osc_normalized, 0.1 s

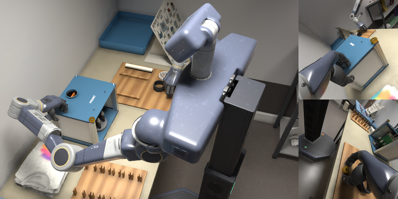R 299 -428 827, 0 0 -100, 4 100 0, 37, tips 15 21 124, 24 73 125, 7 73 125, -10 40 66, -21 39 59. L 600 103 1006, 0 -22 -98, 7 97 -22, 34, tips 15 -22 124, 21 -71 125, 4 -71 125, -12 -72 121, -27 -73 109. Base. Camera -188 720 2055, 34 -61 -72, -87 -48 0

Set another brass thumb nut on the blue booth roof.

[0.000, 0.000, 0.000, 0.000, 0.000, 0.000, 0.41, 0.000, 0.000, 0.000, 0.000, 0.000, 0.000, 0.000, 0.000, 0.000, 0.000, 0.000, 0.000, 0.000, 0.000, 0.000, 0.000, 0.000, 0.000, 0.000, 0.000, 0.000, 0.25, 0.000, 0.000, 0.000, 0.000, 0.000, 0.000, 0.000, 0.000, 0.000, 0.000, 0.000, 0.000, 0.000, 0.000, 0.000, 0.000, 0.000, 0.000]
